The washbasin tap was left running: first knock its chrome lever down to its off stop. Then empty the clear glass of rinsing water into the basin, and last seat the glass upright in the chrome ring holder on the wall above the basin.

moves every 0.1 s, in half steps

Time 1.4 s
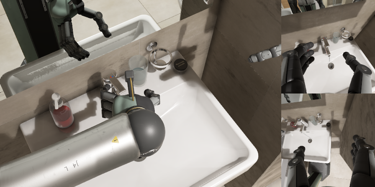C558 R583669398457580542580511559126t500425645i523574647m500574647r477574647e676626331 L498693377485563576599505515081t500552645i523453647m500453647r477453647e443625289

L559548562495482489500t500499500i500501500m500501500r500501500e592500581
L551542552496484492500t500497500
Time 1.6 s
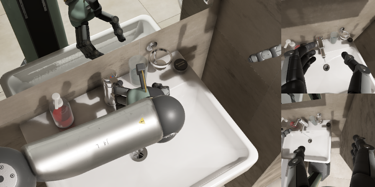C558 R583669398457580542580511559126t500425645i523574647m500574647r477574647e676625331 L505698384482566573597502522073t500547645i523457647m500457647r477457647e453625298

L536530536497488493500
L519516518498494496500
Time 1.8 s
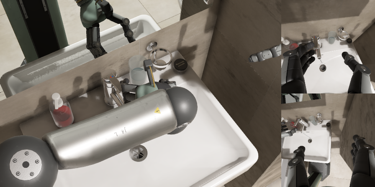C558 R583669398457580542580511559126t500425645i523574647m500574647r477574647e676625331 L508701387481567572597500526076t500548645i523455647m500455647r477455647e460627304

L505504504
hold
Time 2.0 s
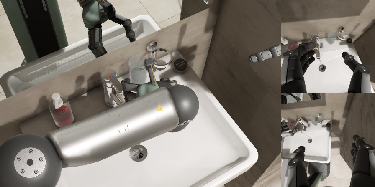C558 R583668398457580542580511559126t500425645i523574647m500574647r477574647e676625331 L508702388480567571596500526076t500548645i523454647m500454647r477454647e461628305

hold
hold
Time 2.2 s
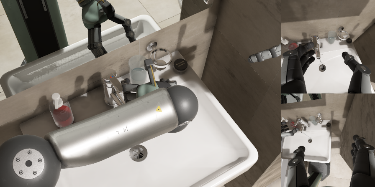C558 R583668398457580542580511559126t500425645i523574647m500574647r477574647e676625331 L508701388480567572596500526076t500548645i523454647m500454647r477454647e461628305

hold
hold
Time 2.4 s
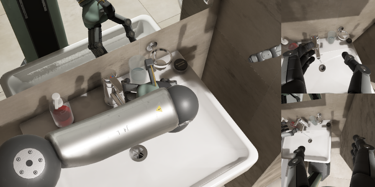C558 R583668398457580542580511559126t500425645i523574647m500574647r477574647e676625331 L508701388480567572597500526076t500548645i523454647m500454647r477454647e461628305

L499498494
hold
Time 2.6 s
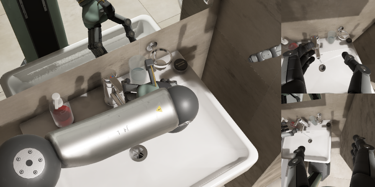C558 R583669398457580542580511559126t500425645i523574647m500574647r477574647e676625331 L509702388481567572597500526076t500548645i523454647m500454647r477454647e461628305

hold
L500496497
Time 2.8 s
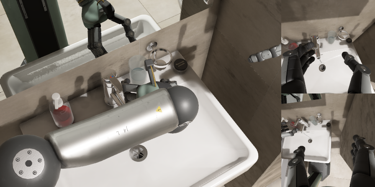C558 R583668398457580542580511559126t500425645i523574647m500574647r477574647e676625331 L508701388481567572597500526076t500548645i523454647m500454647r477454647e461628305

hold
L497498500
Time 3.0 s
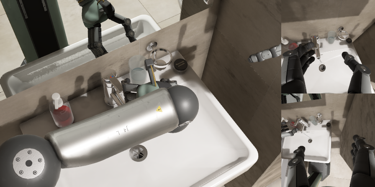C558 R583668398457580542580511559126t500425645i523574647m500574647r477574647e676625331 L508701388481567572597500526076t500548645i523454647m500454647r477454647e461627305

L492504511504500501500
L483510527506500502500
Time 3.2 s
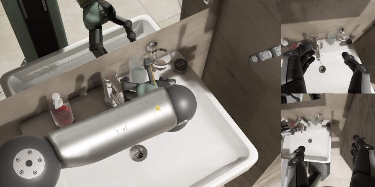C558 R583668398457580542580511559126t500425645i523574647m500574647r477574647e676625331 L508702389480566572597500526076t500548645i523454647m500454647r477454647e461628305

L472518549509500501500
L468524561509500501500
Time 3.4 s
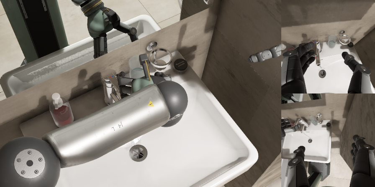C558 R583668398457580542580511559126t500425645i523574647m500574647r477574647e676625331 L504704397480563575596500526076t500548645i523454647m500454647r477454647e460631305

L472526549506500502500
L482526529
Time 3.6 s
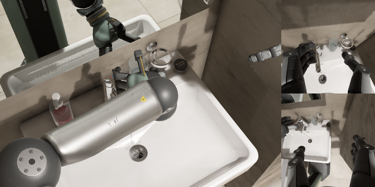C558 R583669398457580542580511559126t500425645i523574647m500574647r477574647e676625331 L501708402479562575596500527076t500548645i523454647m500454647r477454647e460634306

L494528508
L503530492
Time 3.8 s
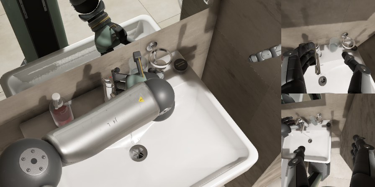C558 R583668398457580542580511559126t500425645i523574647m500574647r477574647e676626331 L501711403479562576596500526076t500548645i523454647m500454647r477454647e460636307

L503528490
L503524490
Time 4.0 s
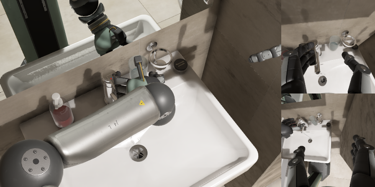C558 R583668398457580542580511559126t500425645i523574647m500574647r477574647e677626331 L502714402479562576596500526076t500548645i523454647m500454647r477454647e460638307

L502516494
L501508496
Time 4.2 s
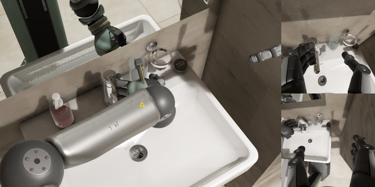C558 R583669398457580542580511559126t500425645i523574647m500574647r477574647e676625331 L502715402479562576596500526076t500548645i523454647m500454647r477454647e460639308

hold
hold
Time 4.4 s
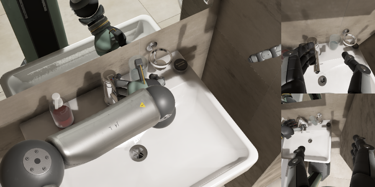C558 R583668398457580542580511559126t500425645i523574647m500574647r477574647e676625331 L502715402479562576596500526076t500548645i523454647m500454647r477454647e460639308

hold
R500498497 L503496500502500501500
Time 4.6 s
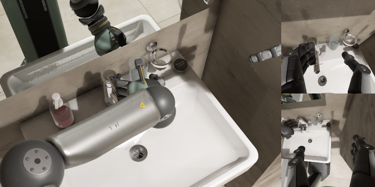C558 R583668398457580542580511559126t500425645i523574647m500574647r477574647e676625331 L502715402479562576596501526076t500548645i523454647m500454647r477454647e460639308

L508492506505502504500
L519490521510502507500
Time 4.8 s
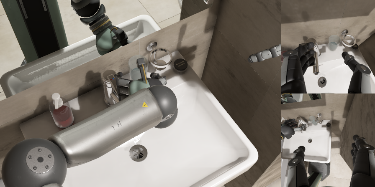C558 R583669398457580542580511559126t500425645i523574647m500574647r477574647e676625331 L503715403478560577597502526076t500548645i523454647m500454647r477454647e461639308

L530498537513502509500
L537524544515504511500
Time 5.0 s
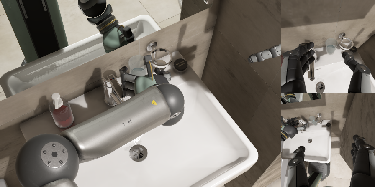C558 R583668398457580542580511559126t500425645i523574647m500574647r477574647e676626331 L507715408477555580597504525076t500548645i523454647m500454647r477454647e466640311

L536550546516504512500
L515570538517504514500
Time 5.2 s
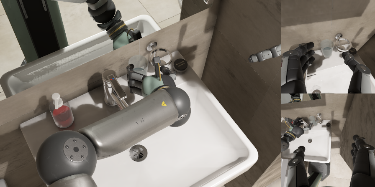C558 R583669398457580542580511559126t500425645i523574647m500574647r477574647e676625331 L511722413476549584597507524076t500548645i523454647m500454647r477454647e472645315

L492574524515504513500
L480562510513504509500
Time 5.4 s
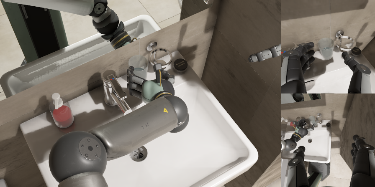C558 R583669398457580542580511559126t500425645i523574647m500574647r477574647e676625331 L509730416474543586597511523076t500548645i523454647m500454647r477454647e476650317

L477538501511502505500e494534501
L484516496506502505500e487524498
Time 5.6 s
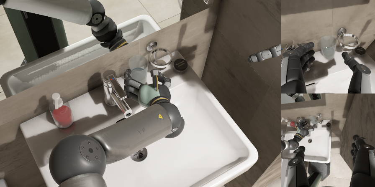C558 R583668398457580542580511559126t500425645i523574647m500574647r477574647e676625331 L508733416474541588597512523076t500548645i523454647m500454647r477454647e475653317

Le494510498
hold
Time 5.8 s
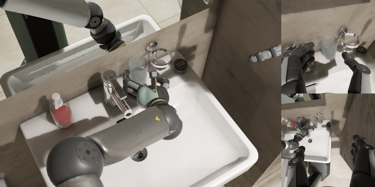C558 R583668398457580542580511559126t500425645i523574647m500574647r477574647e676625331 L507734416474539588597513523076t500548645i523454647m500454647r477454647e474654316

hold
L498504506
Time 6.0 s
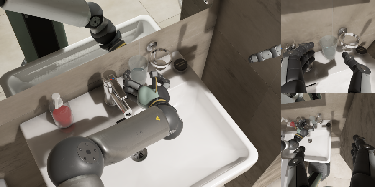C558 R583669398457580542580511559126t500425645i523574647m500574647r477574647e676625331 L507734416474539588597513523076t500548645i523454647m500454647r477454647e474654316

L494508515
L490514525e512520504
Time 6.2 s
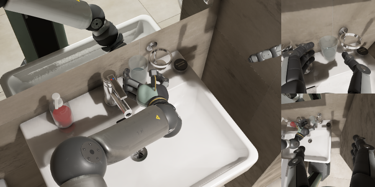C558 R583668398457580542580511559126t500425645i523574647m500574647r477574647e676625331 L506736419474539588597513523076t500548645i523454647m500454647r477454647e475655317

L488518531e508532503
L488518531e502538501
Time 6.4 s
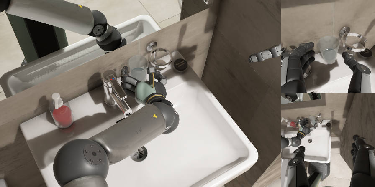C558 R583668398457580542580511559126t500425645i523574647m500574647r477574647e676625331 L505738423474540588597513523076t500548645i523454647m500454647r477454647e476658317

L490512527e501538498
L492508519
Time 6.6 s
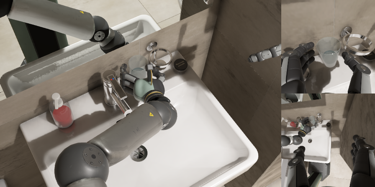C558 R583668398457580542580511559126t500425645i523574647m500574647r477574647e676625331 L504740426474540588597513523076t500548645i523454647m500454647r477454647e476662317

L494504508
L499500502
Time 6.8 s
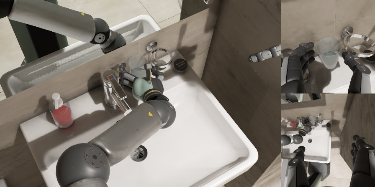C558 R583668398457580542580511559126t500425645i523574647m500574647r477574647e677625331 L503740427474540588597513523076t500548645i523454647m500454647r477454647e476663317

hold
hold
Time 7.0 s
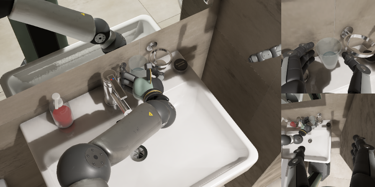C558 R583668398457580542580511559126t500425645i523574647m500574647r477574647e677625331 L504740427474540588597513523076t500548645i523454647m500454647r477454647e477663317

hold
Lt500497500i500503500m500503500r500503500
